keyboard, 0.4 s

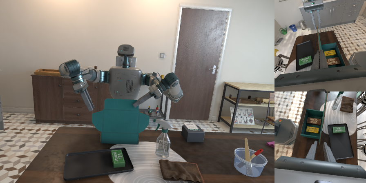R -245 385 1026, 41 91 2, 6 0 -100, 28. L 13 352 1043, -78 62 -6, -6 3 100, 2. Base. Camera 617, 2 25 97, 100 -7 0

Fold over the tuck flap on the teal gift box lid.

L> a1 f2 w18 k15 l1 x2
